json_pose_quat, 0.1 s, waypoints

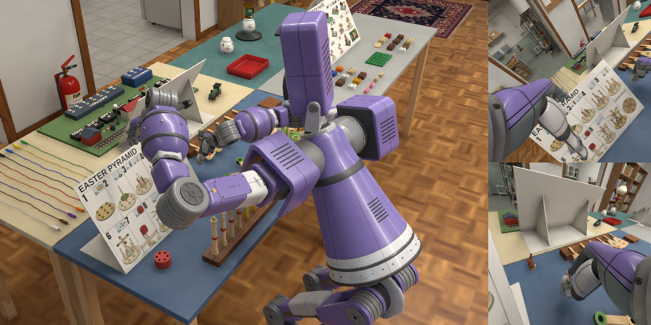R 572 63 90, 27 31 -91, 80 -60 4, 10, tips 15 27 124, 16 59 125, 7 44 67, -10 41 59. L 419 353 341, 0 0 -100, -100 0 0, 96, tips 15 12 123, 21 -106 124, 4 -106 125, -13 -107 122. Base. Camera -663 1002 1167, 59 -56 -58, -68 -73 0
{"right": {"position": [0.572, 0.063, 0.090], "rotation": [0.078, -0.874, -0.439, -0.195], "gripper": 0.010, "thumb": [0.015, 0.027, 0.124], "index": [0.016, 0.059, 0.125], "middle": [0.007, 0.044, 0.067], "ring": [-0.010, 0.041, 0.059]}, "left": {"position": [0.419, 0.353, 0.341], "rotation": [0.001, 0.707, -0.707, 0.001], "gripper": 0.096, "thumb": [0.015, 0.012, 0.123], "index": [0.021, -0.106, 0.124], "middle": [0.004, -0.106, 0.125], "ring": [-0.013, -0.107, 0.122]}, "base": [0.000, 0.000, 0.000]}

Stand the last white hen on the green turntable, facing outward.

{"right": {"position": [0.526, -0.045, 0.120], "rotation": [0.079, -0.872, -0.443, -0.191], "gripper": 0.000, "thumb": [0.016, 0.037, 0.122], "index": [0.017, 0.050, 0.123], "middle": [0.007, 0.044, 0.064], "ring": [-0.010, 0.041, 0.057]}, "left": {"rotation": [0.000, 0.707, -0.707, 0.000]}}
